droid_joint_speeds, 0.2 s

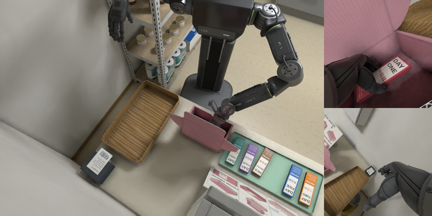R joints -10 138 39 84 123 -76 24, 486 -295 560, 0 0 -100, 100 0 0, 81, tips 13 -10 103, 18 89 104, 3 90 105, -11 90 102, -24 88 86. L joints 86 33 -119 92 40 -30 86, 579 82 32, -1 -23 -97, -98 22 -4, 43, tips 13 -11 104, 17 -67 105, 4 -67 105, -10 -66 102, -24 -66 92. Torso joints 774. Base. Camera 1021 84 1162, -40 -21 -89, -33 94 -7

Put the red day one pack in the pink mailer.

[0.00, 0.00, 0.00, 0.00, 0.00, 0.00, 0.00, 0.00, 0.000, 0.000, 0.000, 0.000, 0.000, 0.000, 0.000, 0.000, 0.000, 0.000, 0.000, 0.000, 0.000, 0.000, 0.000, -0.10, -0.03, 0.04, -0.08, -0.07, 0.03, 0.01, 0.65, -0.003, 0.069, 0.015, -0.002, -0.040, 0.006, 0.003, -0.021, 0.006, -0.003, -0.011, 0.003, 0.000, 0.003, 0.000, 0.000, 0.000, 0.000, 0.00]
